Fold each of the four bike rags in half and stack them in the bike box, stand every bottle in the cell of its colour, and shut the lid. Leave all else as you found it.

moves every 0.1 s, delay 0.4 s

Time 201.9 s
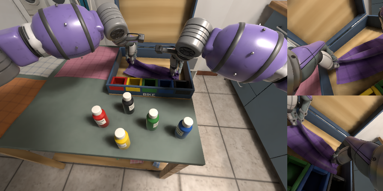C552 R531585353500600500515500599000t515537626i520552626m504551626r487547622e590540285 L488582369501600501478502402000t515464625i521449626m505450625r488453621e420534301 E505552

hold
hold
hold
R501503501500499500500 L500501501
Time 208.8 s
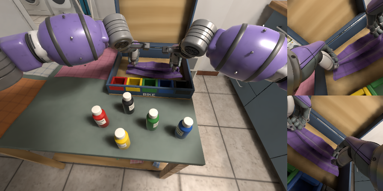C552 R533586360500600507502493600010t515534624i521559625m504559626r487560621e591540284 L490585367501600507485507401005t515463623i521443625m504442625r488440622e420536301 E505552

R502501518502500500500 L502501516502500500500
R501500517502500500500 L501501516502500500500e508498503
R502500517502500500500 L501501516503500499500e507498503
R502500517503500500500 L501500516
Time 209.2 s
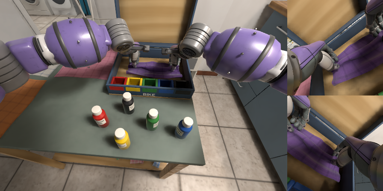C552 R533588366500600509502491600010t515534624i521559626m504559626r487560621e589541286 L491588372501600509485509402010t515466625i521440626m504441625r488440622e422538302 E505552

R502501517 L501500515502500500500
R501500516502500500500 L502497513502500500500
R500495512 L501492510m500492503
R501490508501500500500m500504501 L500487505
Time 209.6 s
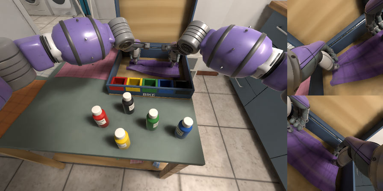C552 R534588374500599511502489599010t515534624i521559626m504559626r487560621e586542288 L491588379502599511485512402010t515466625i521440626m504441625r488440622e426538303 E505552

R501486503m499507501e502490501 L499486500m499491503
R500484498m499507501e504489500 L499484497m499493502
R499483494499500500500 L500484494m500498500
R499484492498500500500m501500500 L499485492498500500500m500502499
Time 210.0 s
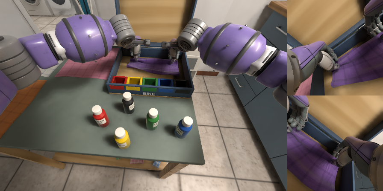C552 R534587379500599514502486599008t515534624i521559626m504555625r487560621e583542290 L492586383502599514485514402008t515466625i521440626m504445624r488440622e428538304 E505552

R500485491498500500500m500498500 L499486491m500503499
R500485490498500500500m500498500 L499487490498500501500
R499486489497500500500 L500486490497500501500
R499487490497500500500 L500487490
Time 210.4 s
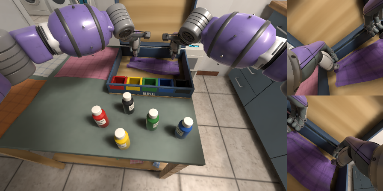C552 R534580377500599513502487599011t515534624i521559626m504562625r487560621e584538290 L491579381502599513485513402012t515466625i521440626m504437626r488440622e427535304 E505552

R499488491498500500500 L499489492498500500500
R499489492498500500500 L499490492498500500500e496490499
R499492494498500500500 L500492494498500500500e497491499
R499494496 L500495496
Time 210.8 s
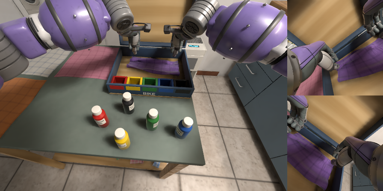C552 R534574373500600510502490599010t515534624i521559626m504560625r487560621e586535289 L491573377501600510485510402011t515466625i521440626m504440625r488440622e425532304 E505552

hold
hold
hold
R500504500499500500500 L500504500
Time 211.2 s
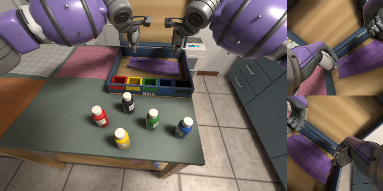C552 R534570370500600508502492600010t515534624i521559626m504560625r487560621e587533289 L491570373501600507485507401011t515466625i521440626m504440625r488440622e423528303 E505552

R501509499 L499508501499499500500
R501514499499501500500 L499514502499498500500
R501517499 L499517502499498501500
R500520499499501500500 L498520502499497501500
R501521499499502500500e500506499 L498521502499497500500
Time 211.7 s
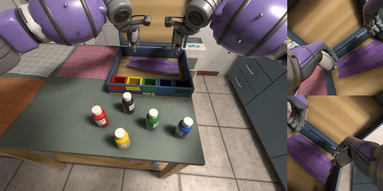C552 R534570370500600507502493600010t515534624i521559626m504560625r487560621e587532289 L491570373501600507485507401011t515466625i521440626m504440625r488440622e423528303 E505552

R501521499 L499522502499497500500
R501521499499501500500 L499522501
R501520500 L499519501500499500500
R500517500 L499516500
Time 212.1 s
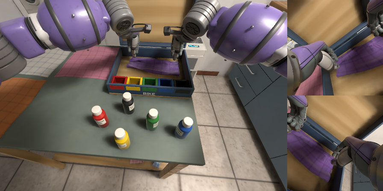C552 R534577369500600506503494600010t515534624i521559626m504560625r487560621e587536288 L490577374500600505488505401011t515466625i521440626m504440625r488440622e424532304 E505552

R500513500 L500513500
R500508500 L501509500
R500505500 L500504500
hold
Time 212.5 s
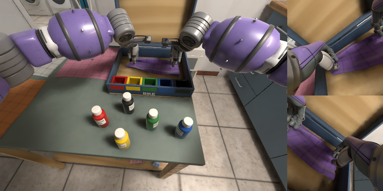C552 R534586369500600504505496600010t515534624i521559626m504560625r487560621e586539288 L490586375500600504491504400011t515466625i521440626m504440625r488440622e425536303 E505552

L500501500
Lm501501500
Rt500499501 L500501500
R500502498 L500501498
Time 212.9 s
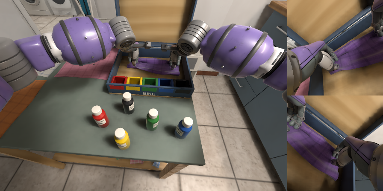C552 R534590369500600504505496600010t515534624i521559626m504560625r487560621e586541288 L490589375500600505491505400010t515466625i521440626m504440625r488440622e426538303 E505552

R499502497 L499501496t500501500
R499502495 L499501493
R499502493t501497501 L498501491e493496498
R499502492 L498501490t500502500m499500500e493497498
R499502491 L498501489
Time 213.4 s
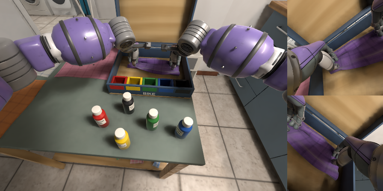C552 R534590368500600504505496600009t515536624i521559626m504560625r487560621e586541288 L490590374500600505491505400010t515465624i521440626m505441625r488440622e426538303 E505552

R499502491t501496501 L498501489
R499502491 L498501489
R498502491t500495501 L499501489
R498502492 L499501489
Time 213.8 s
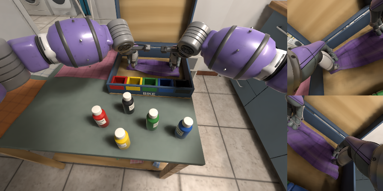C552 R534589366500600505505495600008t515536624i521559626m504560625r487560621e587541287 L489590370500600505491505401010t515465624i521440626m504441625r488440622e423537302 E505552

R499502492 L498501490
R499502493 L498501491
R499502495t500496501 L499501494
R500502496t500496500 L499501496m501500500
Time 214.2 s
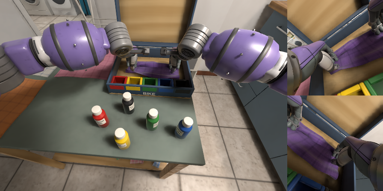C552 R533589362500600505505495600009t515535624i521559626m504560625r487560621e589542286 L488590365500600505491505401010t515466624i521440626m504441625r488440622e420538301 E505552

hold
hold
Lt499502501
hold
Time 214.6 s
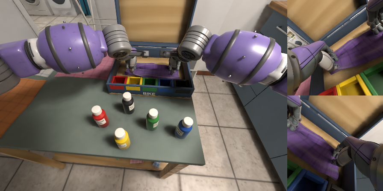C552 R532589360500600505505495600010t515534625i521559626m504560625r487560621e590542285 L488590362500600505491505401010t515466624i521440626m504441625r488440622e418538300 E505552

Rt500494501i500504500m500504500r500504500 Lt499505501i500497500m500497500r500497500
R500502501t500487501i500509500m500511500r500509500 L501501501t499512500i500491500m500490499r500491500
R500502502t500480500i500514500m501515500r501510500e499498501 L501501503t500520500i500486500m500484499r500488500
R500502503t501473499i500517500m500517500r501512500e499497501 L500501504t500527499i500480500m500477499r500485500
R501502503t501470497i500518500m500515500r500515501 L500501503t501530497i500476499m500473498r500482500
R501502503t501468496i500518500m500518500r500520500 L500502503t501532496i500476498m500471497r500486501
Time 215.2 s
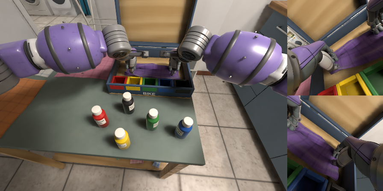C552 R532589360500600504505496600013t515533624i521560626m504560625r487561621e590542285 L487589362500600505491505400011t515466625i521440626m505440625r488439622e417538300 E505552

R501502503t500472496i500517500m500514500r500518500 L500501503t501528495i500484499m499475496r500485500
R500501503t500482496i500512499 L500501504t500515498i500490500m499485499r500490500
R500500503t500492498i500504500 L501500504t500494502m500501502
R500500503t499499500 L501500503t499488504i500501501m500511504
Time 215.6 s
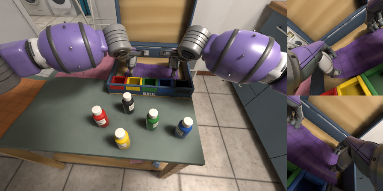C552 R532590361500600504505496600054t516509624i521578626m504579625r488576622e590541285 L488590363500600504491505400057t515490624i521419625m504417624r487422622e418538300 E505552

R500500503t499504501i500498500 L500499503t500487503i500503500m500512503
R500500503t499511503 L500499504i500504500
R500499503t499513503 L500500504t500495501i500502500m500502501r500501500
R500500504t499514503 L501500503t500491501i500505501m500503501r500505500
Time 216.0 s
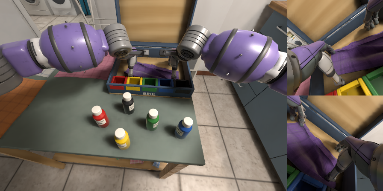C552 R533590362500600504505496600096t516483620i521595625m504593625r488593622e589542286 L488590364500600504491504400096t515513621i521402625m504394622r487407622e419538300 E505552

R501501504t500512502 L501500503t500488501i500507501m500504501r500506500
R501501504t500510501 L500500504t500492500i500504500m500503500
R501501504t500508501 L500501504t500497500r500503500
R500502504t500507501 L500501504i500501500m500502500r500503500
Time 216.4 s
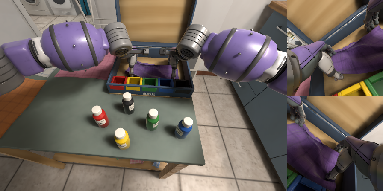C552 R533590363500600504505496600087t515491622i521593625m504593625r488593622e588542286 L488590366500600504491504400079t515500624i521406625m504406625r487407622e420538301 E505552

R501502503 L500501503m500502500r500504500
R501502503t501504501 L500501503
R501502504t501503500 L500501504t500500499
R500502504t501502500 L501501504i500499500
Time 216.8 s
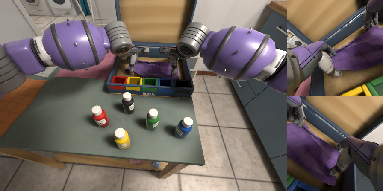C552 R533590365500600504505496600077t515501624i521593625m504593625r488593622e587541287 L488590367500600504491504400066t515492625i521412625m504409625r487412622e421538301 E505552

R500502504t500501500 L501501504
R500502504 L501500503t500499500i500501500m500501500r500501500
R500502503 L500500503
Rt501501500 Lm500501500
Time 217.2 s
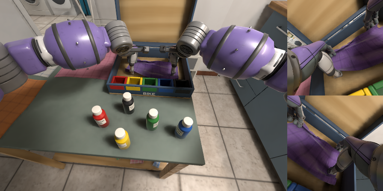C552 R533590366500600504505496600075t515503625i521593625m504593625r488593622e587541287 L488590368500600504491504400066t515493625i521413626m504411625r488416622e421538302 E505552

Lm500501500r500501500
hold
Rt501501501 Lm500501500r500501500
hold
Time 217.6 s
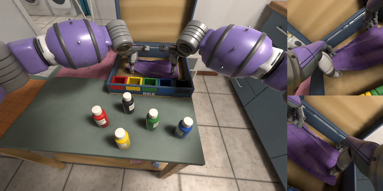C552 R533590368500600504505496600076t515502624i521593625m504593625r488593622e586541288 L488590370500600504491504400065t515493624i521413626m504411625r488417622e422538302 E505552

R501501500
R501497500 L500496500
R500492500t501500500 L500490499e499492501
R500485499 L501483498e498489501
R500479498t500498499 L501478498e498488501
R500476497 L500477498t500506500i500495500m500496500r500490500
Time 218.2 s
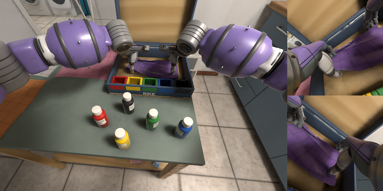C552 R533589368500600504505496600076t515502625i521593625m504593625r488593622e586541288 L488590370500600504491504400064t515492624i521413626m504413625r488418622e422538302 E505552

R499474497 L500475499t500507500i500493500m500494500r500488500
R500477496e503487500 L500477499
R500480496e503487500 L500479499t500503500
R500485497 L500485499
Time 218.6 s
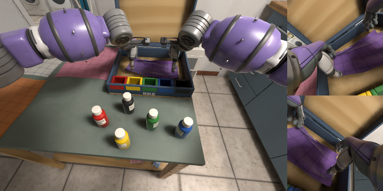C552 R533582367500600504505496600077t516501625i521593625m504593625r488593622e586539288 L488582369500600505491505400064t515492624i521413626m504413625r488418622e421534302 E505552

R500490498 L500490500
L500495500
R500498500
hold
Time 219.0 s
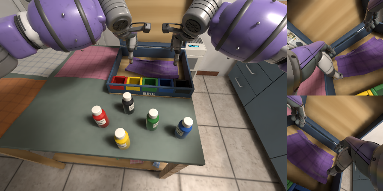C552 R533573366500600505505495600078t515500624i521593625m504593625r488593622e588533288 L488572368500600505491505400077t515499624i521407626m504407625r488406622e421530302 E505552

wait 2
R500496499501500500500t500504500i500497500m500497500r500498500 L499496499t500496500i500501500m500503500r500501500
R501491497502500500500t500506500i500494500m500495500r500495500 L499491497501501500500t500494500i500503500m500505500r500504500
R502486495503500500500t500506500m500495500 L499486496503501500500t500494500
R501483494503499500500t499506500i500494500m500495500r500495500 L498483495504502500500t500494500i500503500m500505500r500504500
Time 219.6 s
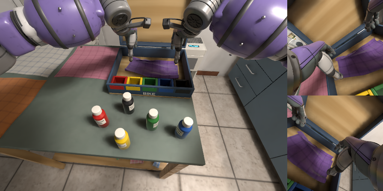C552 R533571365500600504505496600078t515500624i521593625m504593625r488593622e588532288 L488570368500600504491504400078t515500624i521407626m504407625r488406622e421529302 E505552

R501482492503499500500t499506500i500494500m500495500r500495500 L498481493504502499500t500495500i500503500m500505500r500504500
R501482490504500500500t500505500i500494500m500495500r500495500 L498481492504502499500t500495500i500503500m500505500r500504500
R501482489505500500500t500505500i500495500m500495500r500495500 L498482490504501499500t500495500i500503500m500505500r500504500e490491495
R501484487505499500500t500504500i500495500m500495500r500495500 L498484488505501500500t500496500i500504500m500505500r500504500
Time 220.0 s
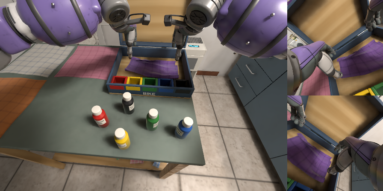C552 R533566364500600508505492600067t516506624i521588625m504588625r488589622e589531287 L488566367500600507490507401069t515494624i521409626m504411625r488410622e420528302 E505552

R501486485505499500500t500504500i500495500m500495500r500495500 L497486485505501500500t500496500m500505500r500505500
R501488483505500500500t500504500i500495500m500495500r500495500 L498488483505501499500t500496500i500504500m500505500r500505500
R500490480506500500500t500504500i500495500m500495500r500495500e511495491 L497490481506501499500i500504500m500505500r500505500
R500491479506500499500t500504500i500495500m500495500r500495500 L497492480506500499500t500497500i500504500m500505500r500505500
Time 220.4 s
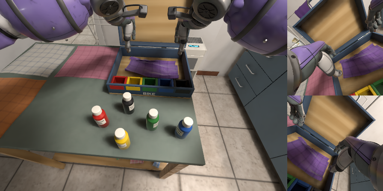C552 R534558360500599514504486599054t515512624i521581625m504582625r488583622e593529285 L487558364502599514488514402058t515488624i521413626m504418625r488414622e416525300 E505552

R500493479506500499500t500504500i500495500m500495500r500495500 L497493479506500499500t500497500i500504500m500505500r500505500
R500494478506500500500t500504500i500495500m500495500r500495500 L497493479506500499500t500497500i500505500m500505500r500506500
R499495480505500500500t500504500i500495500m500495500r500495500 L498494481505500499500t500497500i500505500m500505500r500506500
R500495482504500500500t500504500i500495500m500495500r500495500 L498495483504500500500t500496500i500505500m500505500r500506500
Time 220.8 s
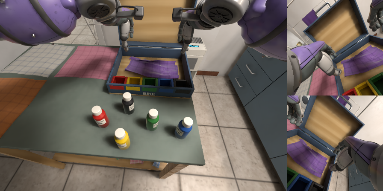C552 R534553352500597523503477597044t515516624i521574625m504576625r488577622e598527282 L486553356503597523487523404048t515484624i521418626m504424625r488420622e410523297 E505552

R500496487503500500500t500504500i500495500m500495500r500495500 L498497487503500500500i500506500m500505500r500506500e494497496
R500498491502500500500t500504500i500495500m500495500r500495500 L498498491502500500500t500496500i500506500m500505500r500506500e497495497
Rt500504500i500495500m500495500r500495500 L499499495501500500500t500496500i500506500m500505500r500506500
R500499499t500504500i500495500m500495500r500495500 Lt500496500i500506500m500505500r500506500
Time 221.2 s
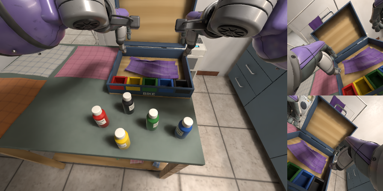C552 R534551344501595531503469595033t515521624i521568625m504570625r488570622e602527278 L485550348505595531487531406039t515481624i521423626m504430625r488428622e406524294 E505552

R500500500500500500500t500504500i500495500m500495500r500495500 Lt500496500i500506500m500505500r500506500
Rt500504500i500495500m500495500r500495500 Lt500496500i500507500m500505500r500506499
Rt500504500i500496500m500495500r500495500 Lt500496500i500507500m500506500r500506499
Rt500505500 Lt500495500i500507500m500504500
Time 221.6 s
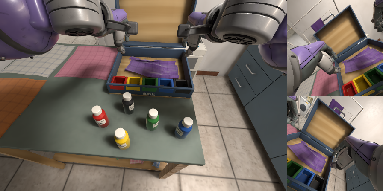C552 R534550340501594534503466594022t515526624i521562625m504564625r488564622e603527276 L484549345505594534487534407028t515476624i521431626m504436626r488435622e404522293 E505552

Rt500505500 Lt500495500i500506500r500502500
Rt500505500 Lt500495500 B500501500
Rt500505500 Lt500495500 B499503500
Rt500502499i500498499m500499499 Lt499495500 B498505500
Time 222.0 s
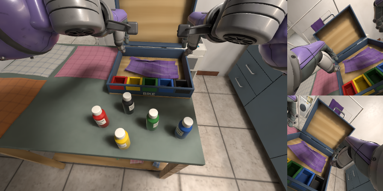C552 R534549340501594534503466594012t515530624i521556625m504557626r488558622e603527276 L484549345505594534487534407016t515472624i521439626m504443626r488442621e404523293 E505552

Rt500506498i500496499m500497499 Lt500497499i500502499m500501499 B497507500
Rt500501500i500501500m500499500 Lt500494498i500504498m500502499 B496509500
Ri500502501m500501501 Lt500499500i500500499m499500500 B495512500
Li500498501m500499501 B494515500
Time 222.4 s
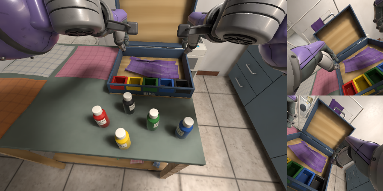C552 R534550340501594534503466594005t515536624i521556625m504556625r488557622e603527276 L484549345505594534487534407007t516466624i521444626m504444626r488443621e404522293 E505552

Rm500501500 B494516500
B493518500
B492521500
B491523500
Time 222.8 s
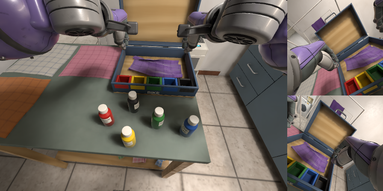C552 R534549340501594534503466594003t515538624i521556625m504556625r488557622e604527277 L484549345505594534487534407001t515461624i521446624m504445625r488443621e405523293 E505552

B490525500
B490526500
B489528500
B488530500
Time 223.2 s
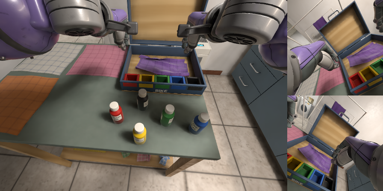C552 R534550340501594534503466594003t515538624i521556626m504556625r488557622e604527277 L484549345505594534487534407004t515463624i521444626m504444626r488443621e405523293 E505552

B488532500
B488533500
B487534500
B486536500
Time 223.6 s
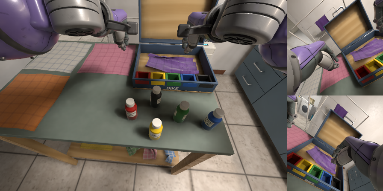C552 R534550340501594534503466594003t515538624i521556626m504556625r488557622e605527277 L484549345505594534487534407004t515463624i521444626m504444626r488443621e406522293 E505552

B485537500
B485537500
B485538500
B485539500
